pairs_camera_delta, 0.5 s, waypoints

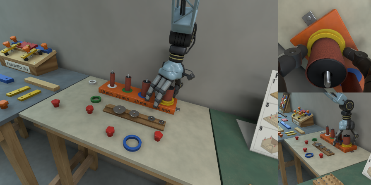R 135 17 670, -11 87 48, -82 20 -54, 67, tips 0 -45 176, 30 95 176, 0 46 178, -30 95 176. Camera 384, 12 -86 -49

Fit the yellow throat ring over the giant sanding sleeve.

position x=+0 y=+2 z=+2 rotation rx=+0.1 ry=+0.0 rz=+0.0 grip=+4 thumb thumb_x=+0 thumb_y=-2 thumb_z=+0 index index_x=+0 index_y=+0 index_z=+0 middle middle_x=+0 middle_y=+2 middle_z=+0 ring ring_x=+0 ring_y=+0 ring_z=+0
